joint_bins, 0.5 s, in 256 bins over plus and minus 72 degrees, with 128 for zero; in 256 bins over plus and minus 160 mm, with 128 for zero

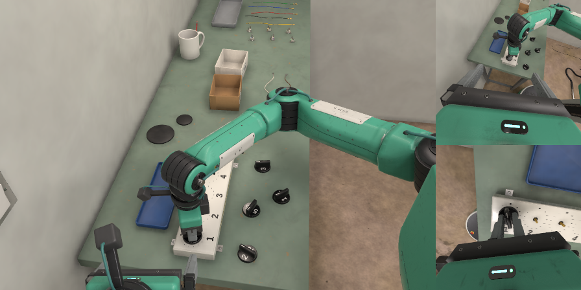R joints 74 40 -72 104 -100 100 41, 575 -186 50, 0 0 -100, 33 -94 0, 18. L joints 75 33 -43 106 -81 80 -11, 564 46 309, 11 -78 -62, -99 -15 2, 110. Torso joints 568. Camera 400 324 842, 14 -71 -69, -98 -17 -3

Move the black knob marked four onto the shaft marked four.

129 128 129 128 129 129 128 0 128 128 128 128 128 128 128 255 128
